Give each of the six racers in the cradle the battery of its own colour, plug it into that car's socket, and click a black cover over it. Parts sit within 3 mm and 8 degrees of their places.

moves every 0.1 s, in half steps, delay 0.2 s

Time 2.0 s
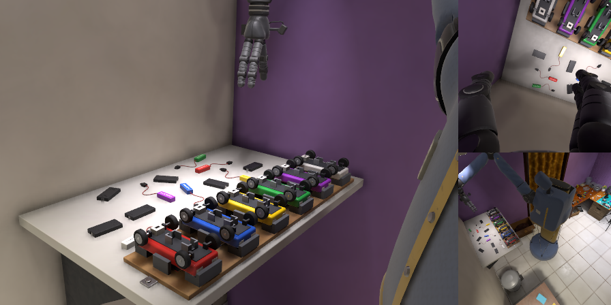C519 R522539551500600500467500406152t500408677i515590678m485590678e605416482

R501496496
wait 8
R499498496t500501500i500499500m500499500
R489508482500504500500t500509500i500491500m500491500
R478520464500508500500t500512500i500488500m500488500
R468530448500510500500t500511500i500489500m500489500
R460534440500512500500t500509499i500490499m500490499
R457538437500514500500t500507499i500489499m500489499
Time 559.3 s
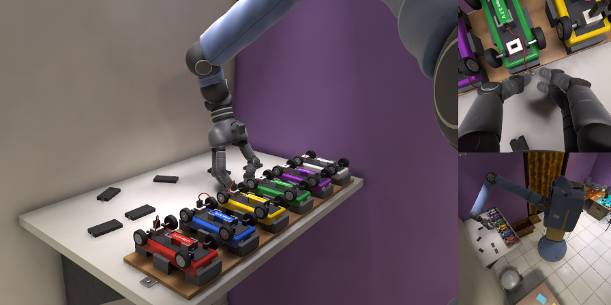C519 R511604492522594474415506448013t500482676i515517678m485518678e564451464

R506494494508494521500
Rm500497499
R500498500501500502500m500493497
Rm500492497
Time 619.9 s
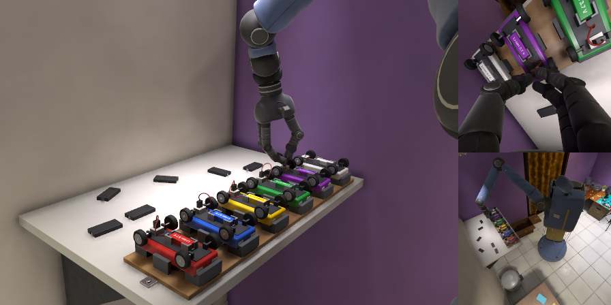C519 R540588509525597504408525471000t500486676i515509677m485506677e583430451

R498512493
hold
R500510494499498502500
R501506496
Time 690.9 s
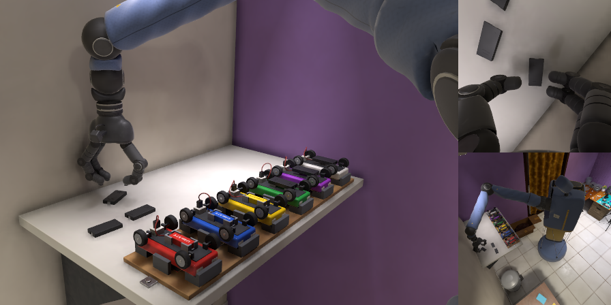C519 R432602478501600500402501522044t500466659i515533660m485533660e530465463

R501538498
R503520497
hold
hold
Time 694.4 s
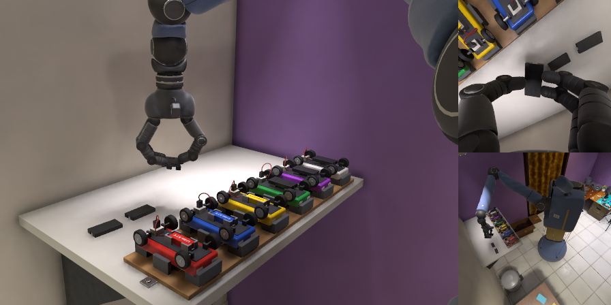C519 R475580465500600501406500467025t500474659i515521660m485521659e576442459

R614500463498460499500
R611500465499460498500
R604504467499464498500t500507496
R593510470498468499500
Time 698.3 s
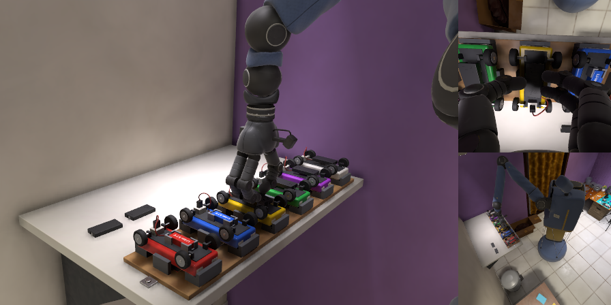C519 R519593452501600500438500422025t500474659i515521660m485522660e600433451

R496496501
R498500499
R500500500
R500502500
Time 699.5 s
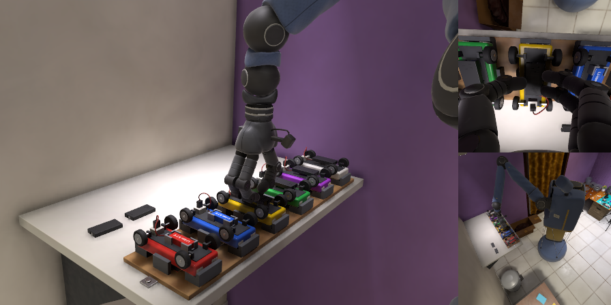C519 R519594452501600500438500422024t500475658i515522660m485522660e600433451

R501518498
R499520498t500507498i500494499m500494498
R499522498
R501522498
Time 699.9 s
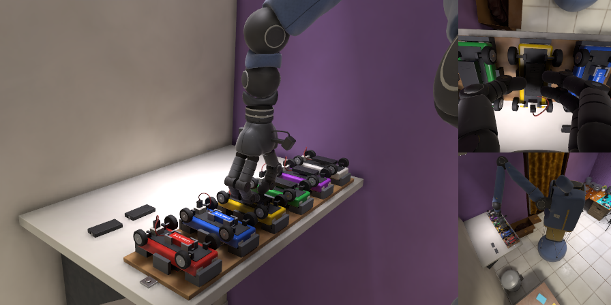C519 R519594452500600500438500422025t500474658i515522659m485522659e599434452

R501520498
R501510498
R501502498
R501502498
hold
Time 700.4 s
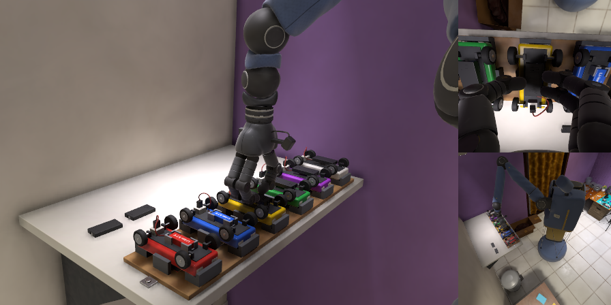C519 R519594452500600500438500422024t500475658i515522659m485522660e600434451

hold
R499500498t500503499i500497499m500497499
R499498498t500500499i500499500m500500499
Rt500499500i500502500m500502500
R501498498t500497500i500504500m500504500
R501494498t500496500i500505500m500505500
R501490498t500492500i500509500m500509500
R501478496i500508500m500508500
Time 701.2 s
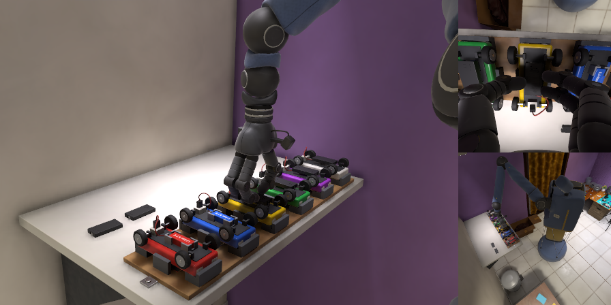C519 R518594452501600500438500422030t500472659i515524660m485524660e600434451

R499464498500498500500
R482452499500486500500
R460450502500472500500
R427468505500454500500e448500511
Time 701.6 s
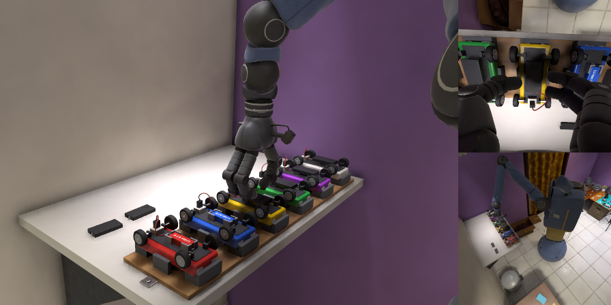C519 R518589452500600500439500421043t500466658i515532660m485532660e601430448

R402488508500438500500e418516527
R389500508500432500500e407526532
R389500508499430502500e408528528
R391498507499430502500e406528526
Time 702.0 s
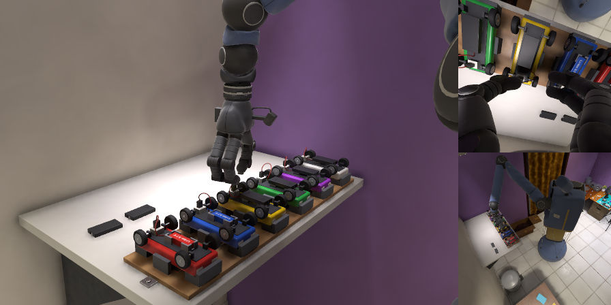C519 R498583454501600500479500402044t500465658i515532660m485532660e586431452

R391496507499430502500e404524519
R393500507499430502500e415544526
R394502505499430502500e432582546
R398508506501432502500e443612558
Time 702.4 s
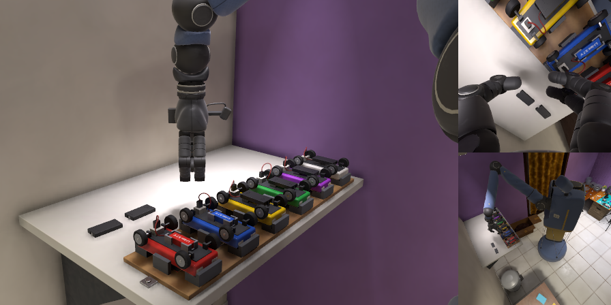C519 R477583456501600500524499403044t500465658i515532660m485532660e566437456

R406518507501434502500e442618553
R430542504501446502500e443594537
R458560502501460502500e451560518
R484558497501474502500
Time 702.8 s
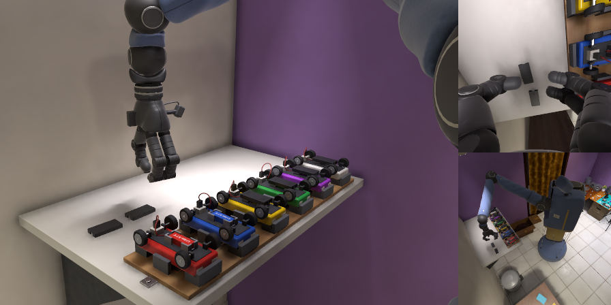C519 R454588458501600500570499429044t500465658i515532660m485532660e554458466

R499544498501486502500
R503522497
hold
hold
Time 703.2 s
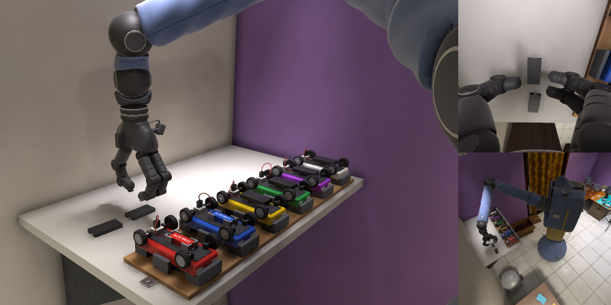C519 R452598458500600500579500439044t500465658i515532660m485532660e549463468

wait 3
R502496499
hold
R502496499
hold
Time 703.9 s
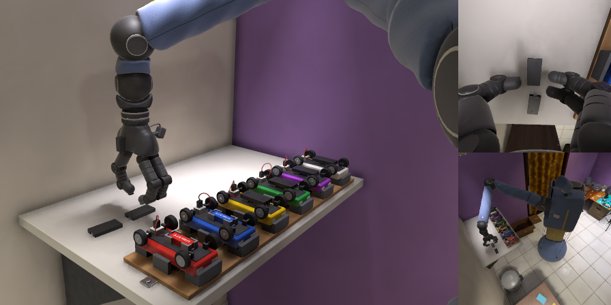C519 R452598458500600500579500438044t500465658i515532660m485532660e550463468

hold
R502520499
R502542501
R502548501
R501538498500500500500
R503520497
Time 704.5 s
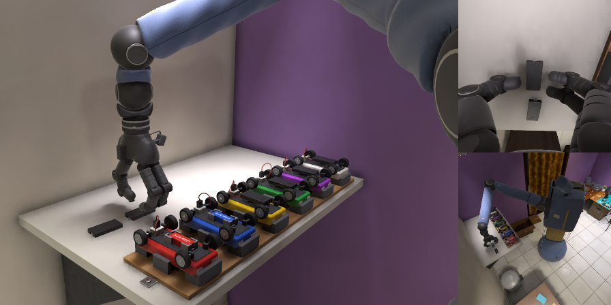C519 R452607458500600500579500438044t500465658i515532660m485532660e548468469

hold
hold
hold
R501498498t500502500i500496500m500496500
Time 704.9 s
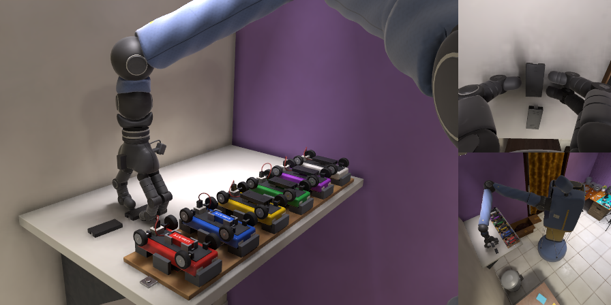C519 R452609458500600500579500438044t500465658i515532660m485532660e547469469

Rt500503500i500495500
Rm500496500
Rt500506500i500495500m500496500
Ri500495500m500496500
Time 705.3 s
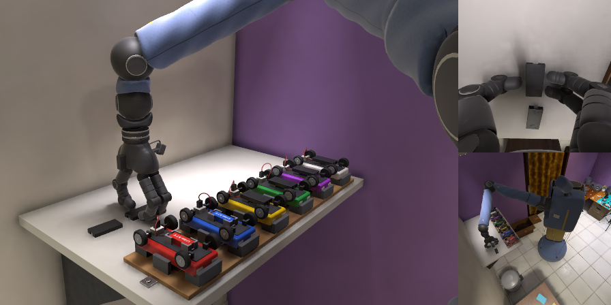C519 R452609458500600500579500438038t500468658i515528660m485529660e547469469

Ri500495500m500496500
Rt500503500i500495500m500496500
Rt500503500i500495500m500496500
Rt500498500i500501500m500496500
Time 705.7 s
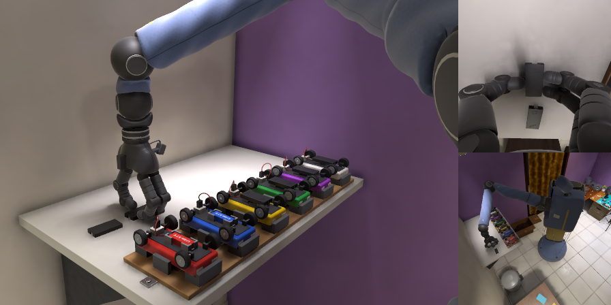C519 R452609458500600500579500438029t500473659i515523660m485525660e547469469

Rt500500499i500499499m500499500
Rt500503498i500498498m500499499
Rt500506497i500495498m500498498
Rt500506498
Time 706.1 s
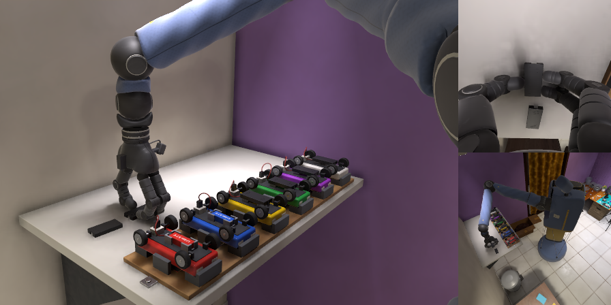C519 R452609458500600500579500438027t500473658i515522659m485523659e547469469

Rt500504499i500496499m500497499
R503492497t500502500i500498500m500498500
R507472496500504500500
R513446491500510500500t500503500i500497500e517468493
R529420482500526500500t500503499i500497499m500498500e524424476
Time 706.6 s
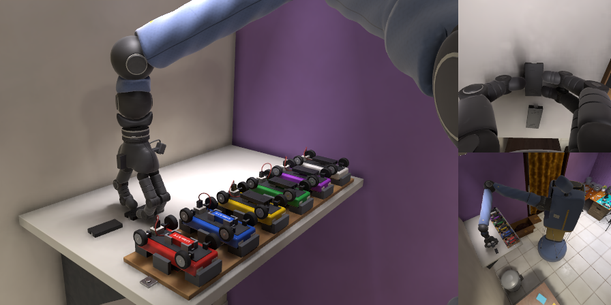C519 R453605458500600500577500437025t500474658i515521660m485522659e548468469

R547406470500542500500t500504499i500496499e527382454
R560410462500552500500i500495498m500497499e532370443
R565418459500556500500t500505498m500496499e548408458
R572438457501564498500t500506498i500494498e567458485
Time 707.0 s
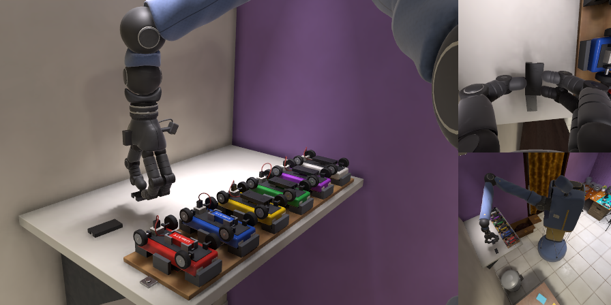C519 R462588451500600501554501416024t500474659i515521660m485521660e555445460

R582460452499572498500t500507497m500495498e576486498
R589478448499578498500i500493498e575496502
R593490441498584499500e573498499
R594500439499584498500
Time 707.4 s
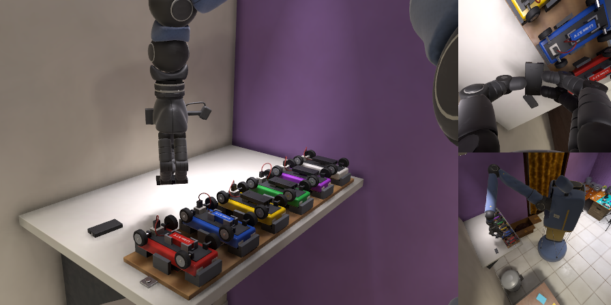C519 R480580441500600501503501400024t500474659i515521661m485521660e571438457

R594508439499584498500
R585514447499576498500
R567516460499558498500e543522509
R544516474501538498500e526524512
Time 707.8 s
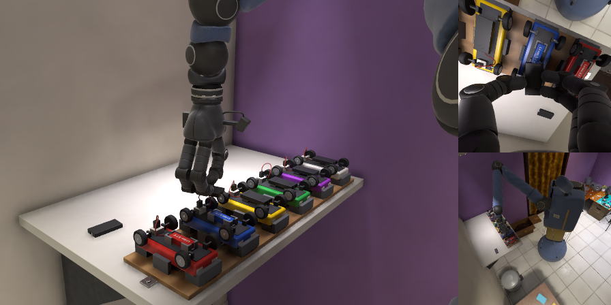C519 R499583430500600500448500415024t500474659i515521661m485521660e586437456

R519510485
R506500495
R501496498498500499500
hold
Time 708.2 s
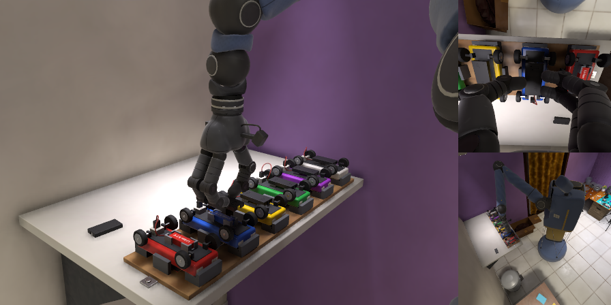C519 R502585428500600501438501421024t500474659i515521661m485521660e589440458

hold
R498512501
R495528503
R494534505
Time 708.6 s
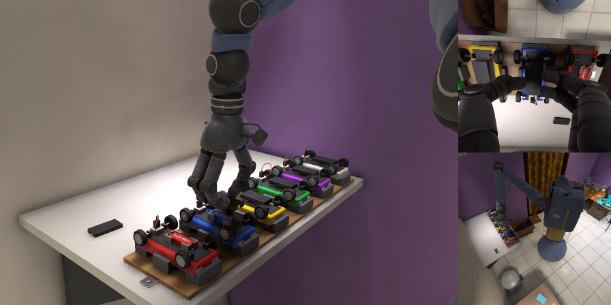C519 R502586428500600500438500421024t500474659i515521661m485521660e589441458

R497526503
R500516500
R501508496
R501504496
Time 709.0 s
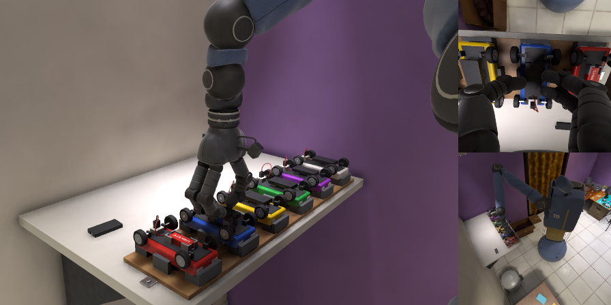C519 R501592429500600500438500421024t500474659i515521661m485521660e585445461

R502502499
R502500499
hold
hold
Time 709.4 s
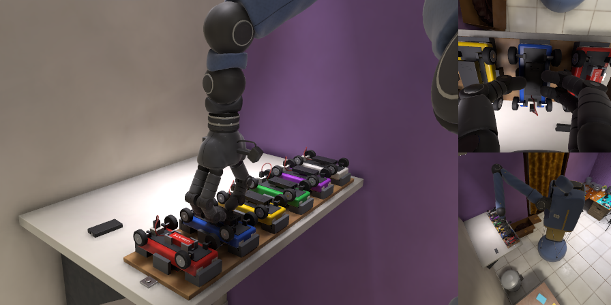C519 R501593429500600500438500421024t500474659i515521661m485521660e585446461

R501506498
R501512498
R502516499
R502518499
R502522499
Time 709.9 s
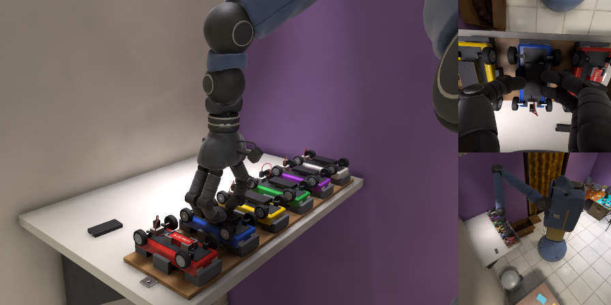C519 R501594429500600500438500421024t500474658i515521660m485521659e585447462

R502522499
R502522499
R502520499
R502512499
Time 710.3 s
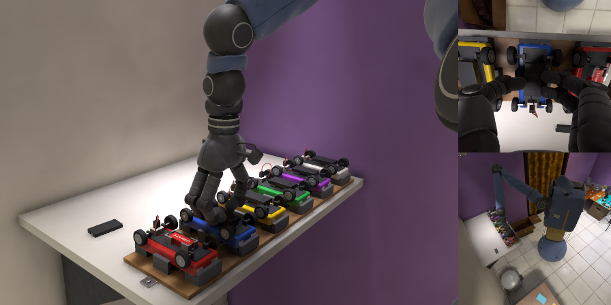C519 R501594429500600500438500421025t500473657i515521658m485521658e584447462

R502502499
R502502499
hold
hold
